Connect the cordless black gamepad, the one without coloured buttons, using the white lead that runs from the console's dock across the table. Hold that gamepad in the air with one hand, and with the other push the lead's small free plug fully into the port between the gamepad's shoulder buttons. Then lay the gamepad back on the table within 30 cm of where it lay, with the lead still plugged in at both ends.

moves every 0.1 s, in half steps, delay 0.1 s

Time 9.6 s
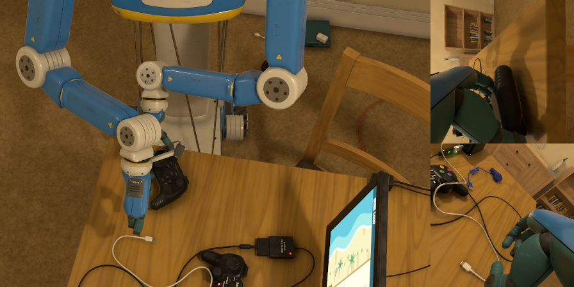C560 R466847402500600500483500401014t517526607i518568608m506544575e409810483 L475868450547579460566499575064t516492625i521418625m504409625e546804465

R491548496 L509466515
R494558499 L517472527t500461491
R498560501e503504508 L523484533
R499558503e503502505 L522492531
R501550502 L513496520
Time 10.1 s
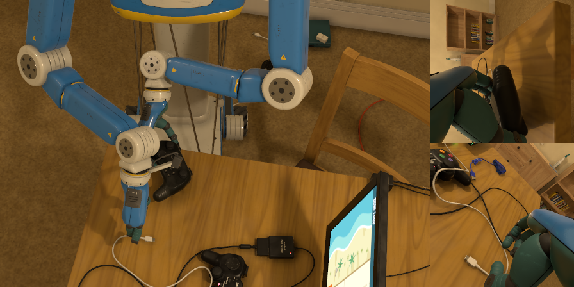C560 R465860401500600500482500402014t517526607i518568608m506544575e409811485 L478862455546579460566499575064t516492625i521418625m504409625e549804465

R501538502
R501520502
hold
hold
hold
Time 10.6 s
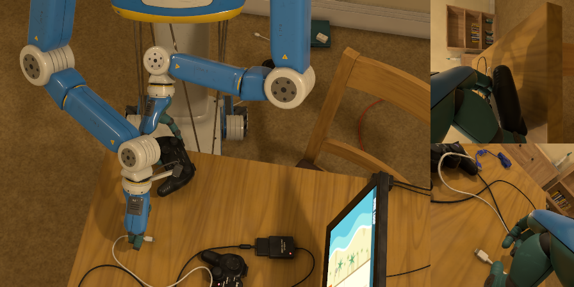C560 R465867401500600500482500402014t517526607i518568608m506544575e410812486 L479862456546579460566499575064t516492625i521418625m504409625e549804466

R499498503
R499500503
R501504502 L501496502
R501506502
R501508502 Lt499461492
R500508500
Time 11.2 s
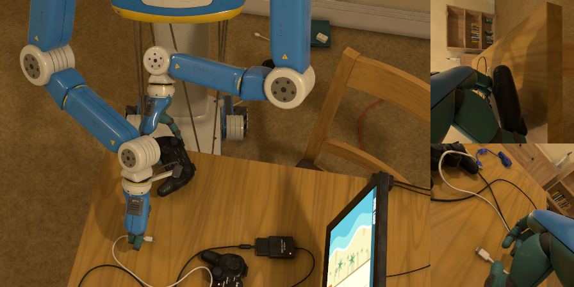C560 R465868401500600500482500402014t517526607i518568608m506544575e411812486 L479862456546579460566499575064t516492625i521418625m504409625e549804466

R500510500
R501510502
R501510502
R501510502
R501510502
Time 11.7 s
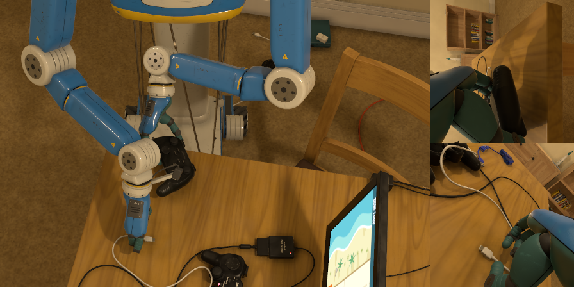C560 R465871401500600500482500402014t517526607i518568608m506544575e411812486 L479862456546579460566499575064t514492625i521418625m504409625e549804466

R501508502
R501508502
R501508502
R501508502
R501508502
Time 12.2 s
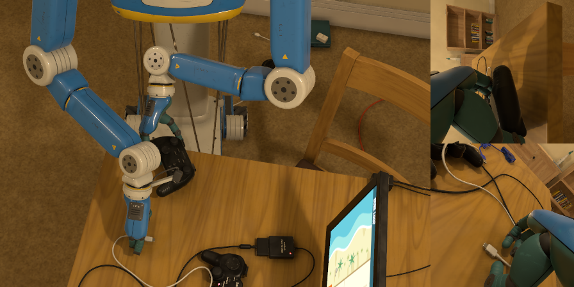C560 R465874401500600500482500402014t517526607i518568608m506544575e412813486 L479862456546579460566499575064t514492625i521418625m504409625e549804466

R501508502
R501510502
R501508502
R501496502
Ri499500501 Lt502461492m501516499
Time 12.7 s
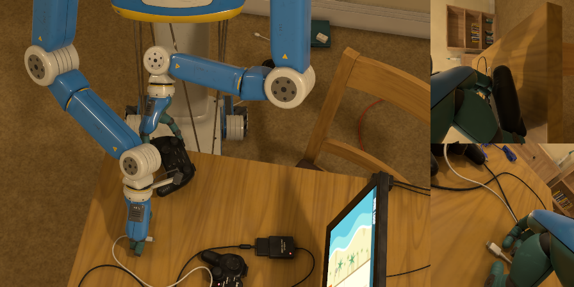C560 R465876401500600500482500402014t517526606i518567607m506544575e413813486 L479862456546579460566500575064t514492625i521418625m504409625e549804466

Ri499500501
hold
hold
hold
R499498503t501505500i501495500
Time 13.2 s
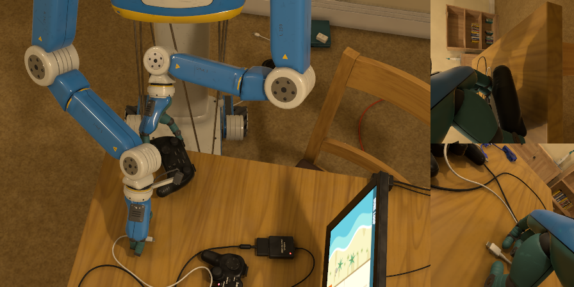C560 R465875401500600500482500402014t517526606i517567608m506544575e413813486 L479862456546579460566499575064t514492625i521418625m504409626e549804466

hold
Rt500505500
Ri500495500
Ri500495500
Rt500501500i500495500
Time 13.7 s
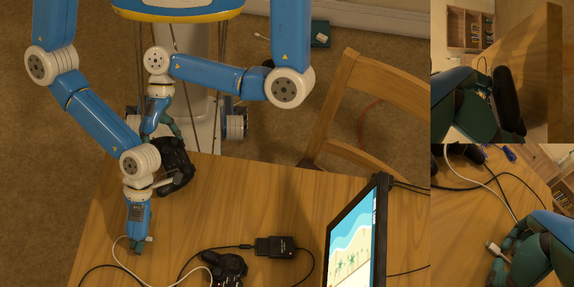C560 R465875401500600500482500402006t517532607i518561608m506544575e413813486 L479862456546579460566499575064t514492625i521418625m504409626e549804466

Rt500502500i500495500
Rt500503500i500495500
Rt500504500i500495500 Lt503461492m500516498
Rt500504500i500495500
Rt501505497i501495497m500500499
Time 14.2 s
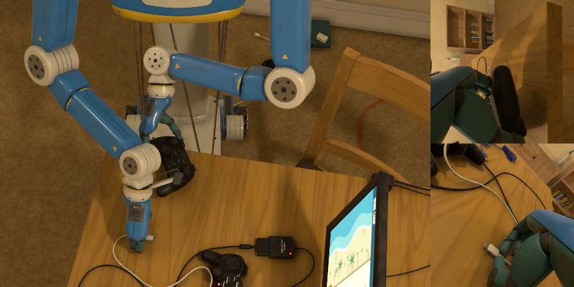C560 R465875401500600500482500402000t517535607i519554608m506544575e413813486 L479862456546579460566499575064t515492625i521418625m504409626e549804466

Rt501511493i502489493m500500497
R501500502
R501500502t501507497i502492496m500500497
Rt501508497m500500497
R499500503t501509495i501491494m500500497
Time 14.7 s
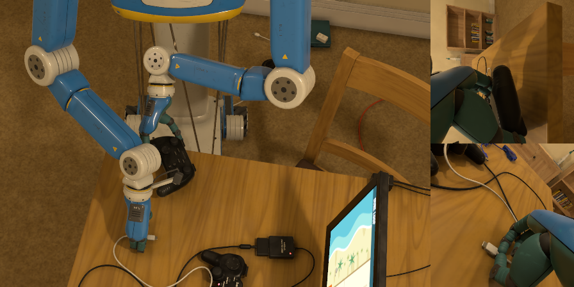C560 R465876401500600500482500402000t518538605i519551607m506544571e413813486 L479862456546579460566499575064t515492625i521418625m504409626e549804466

Rt502512494i503488493m500500497
Rt502513493i503487492m500500497
Rt502514492i503487491m500500497
Rt502515491i503486490m500500497
Rm500500497
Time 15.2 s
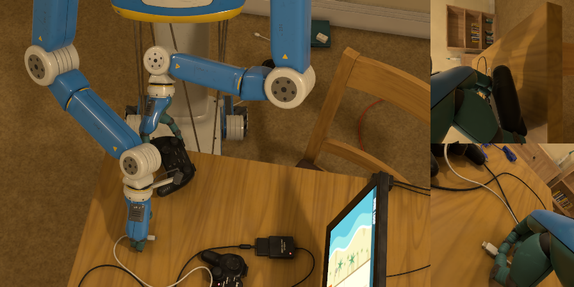C560 R465876401500600500482500402000t518538605i519551607m506544567e413813486 L479862456546579460566500575064t515492625i521418625m504409626e549804466

Rt502516491i503485490m500501498
Rt502516490i503485489
Rt502517490i503484489
Rt503518489i504483488
R499496503
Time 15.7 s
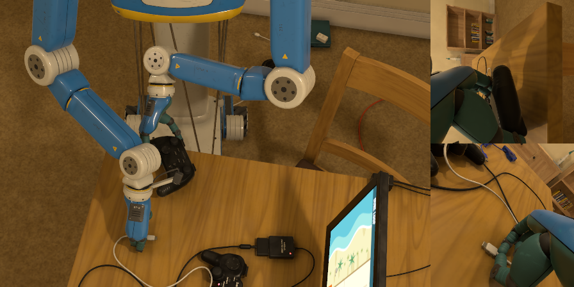C560 R465875401500600500482500402000t518539606i519551608m506545564e413813486 L479862456546579460566500575064t515492625i521418625m504409626e549804466

R499488503t503519488i504482486
R501472502500498500500m500500499
R502458499498494501500t502516491i503485489
R504448500498482504500t502512493i503489492m500501498 L501494502499506498500
R506444499497470507500t501510495i502490494 L501490502498516497500
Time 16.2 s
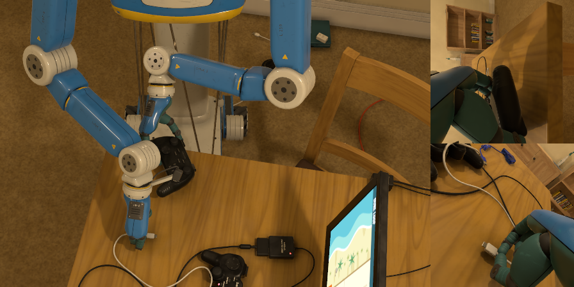C560 R465870401500600499485499401000t517539606i519551608m507545563e410812486 L479862456546579460566499575064t515492625i521418625m504409626e549803466

R508446497497464507500i502490493 L501486502496528493500
R509450495497460507500 L503482501495536491500
R510452494495460508500 L503480501495540491500
R510454494495460508500 L506480499495540491500e519460458
R513456494494460506500 L505482497495540491500e518456456
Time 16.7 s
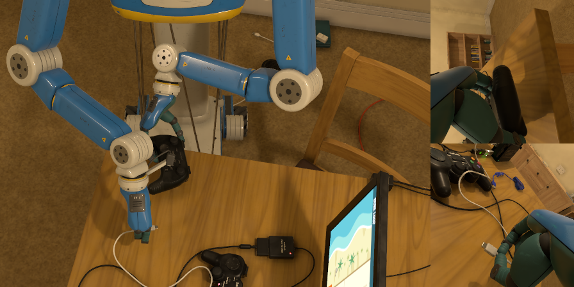C560 R467859399494600495516496401000t517539606i519551608m506546562e402807481 L479859455539575447583497556064t515492625i521418625m504409626e553797458

R515460493494460506500 L506482494495540491500e518452456
R516460492493460504500 L505484492495542491500e517452459
R516464492493460504500 L505484490493542493500e517448459
R515466491493460504500 L506484487495542491500
R516468492493460504500 L506484487495540491500
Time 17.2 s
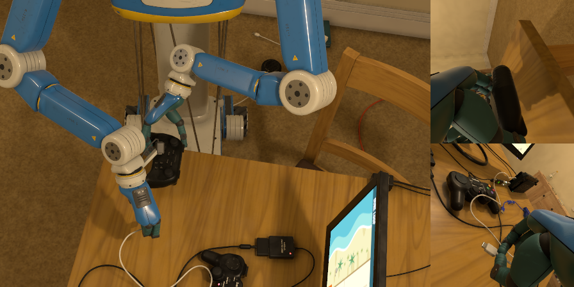C560 R470850397492599488547493412000t517539606i519551609m506546562e395800474 L479855452522570432597493525064t515492625i521418625m504409625e557785448

R516470492493462504500e476460465 L507486484495540491500
R515472493492462503500 L507488481495540491500
R516476495492460503500 L508488479494542490500
R515480498492460503500t502511494i502489492 L507488477495542491500e506432468
R515480498491460501500t502510495i502490493 L509490476495540491500e507430470
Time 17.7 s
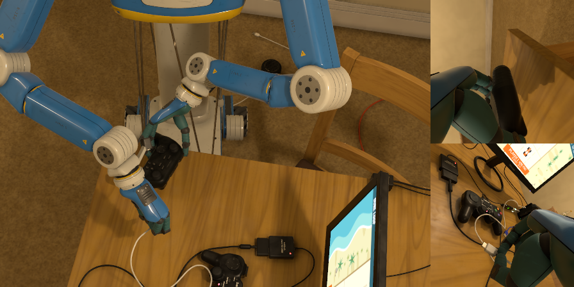C560 R474844394494598479574490433000t517539606i519551609m506546562e390791466 L480853447503566425598485491064t515492625i521418625m504409626e561770440

R514484501491460501500 L509490473495540491500e505432474
R514486503493460500500 L508490471495540491500e508434479
R513490506493460500500 L506492468495542491500e507436481
R510492508492460498500t501509495i502491494m500499501 L510492466495542491500e506442487
R506496510492462498500t501506497i501494496m500499502 L510494463495540491500e507446489
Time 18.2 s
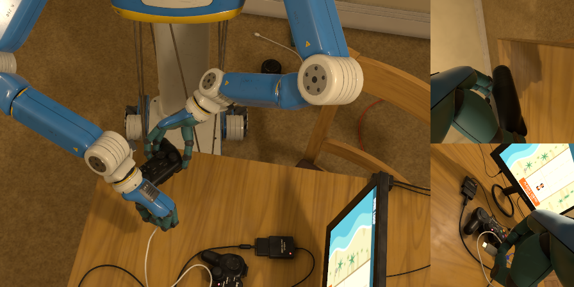C560 R477841394502596472592487462000t517539606i519551609m507546562e386780459 L481851440481564425588477459064t515492625i521418625m504409625e562755435

R507498515492462498500t501504498i501495497m500499504 L509494461495540491500e507454493
R504502518492460498500m500499504 L508494460495540491500e511458495
R501506521492460498500m500499504 L508494460496540493500e514472501
R498508523491460496500 L509496457496540493500
R500508523492466495500m500500502 L508496460496536493500
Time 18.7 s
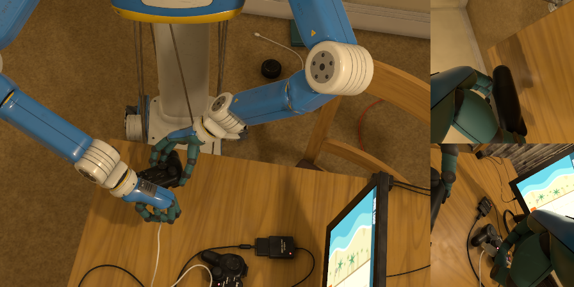C560 R478843397513594467599484494000t517538606i519551609m507544567e384771454 L482851430461563432568470433064t515492625i521418625m504409625e565746434

R499506522493470497500 L508496467496530493500
R503502517496480498500 L505496481497520495500
Rm500500501 L504496491
L500496500498502501500
hold
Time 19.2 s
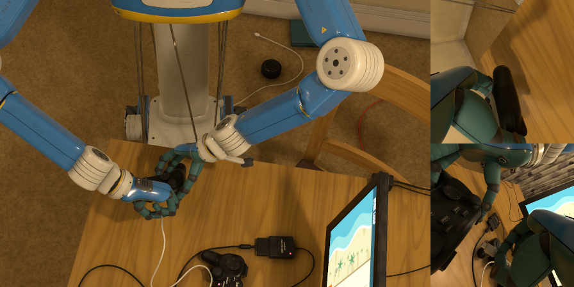C560 R479844400521592467598482512000t518538607i519551609m507544568e384773456 L483851424452563439552465422064t515492625i521418625m504409625e569746435

Rt500506497i501494496m500500499
hold
L500496504501500502500
R499498506503500508500t501507496i502493495m500501498e505482485
R495500508505502516500e509466473
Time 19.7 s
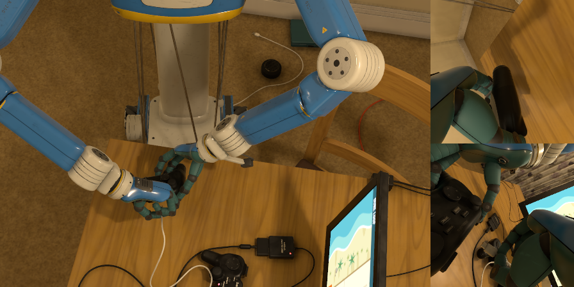C560 R479844400521592467598482512000t517538607i519551608m507544568e384772455 L482851424452563439553465422064t515492625i521418625m504409625e569747436

R494502509509504525500t501509495i501492494m500501498
R491506512513506532500i499492495m500500498
R492506514511504529500t501510494
R492504514508504521500i499491494m500500498
R497502514t502510494i502490493
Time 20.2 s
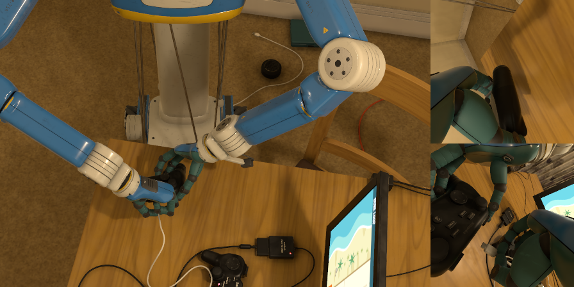C560 R476846403500597474600502509000t517538606i519551608m507544565e388764448 L483851424452563439553466422064t515492625i521418625m504409625e569747436

R498500513
hold
hold
L501496502
hold
hold
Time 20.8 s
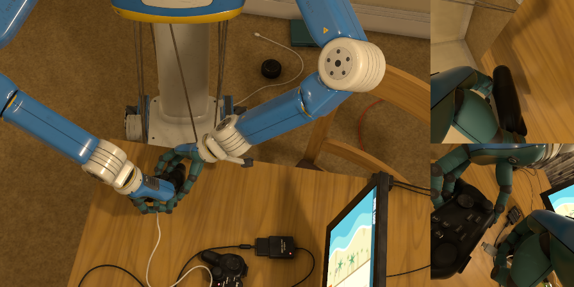C560 R475847404498597475600504508000t517538606i519551608m507545564e388764448 L483851424452563439553466422064t515492625i521418625m504409625e569747436

R502496503502498503500
R501496506505498504500
R503498508505498504500
R501500509
R499500510
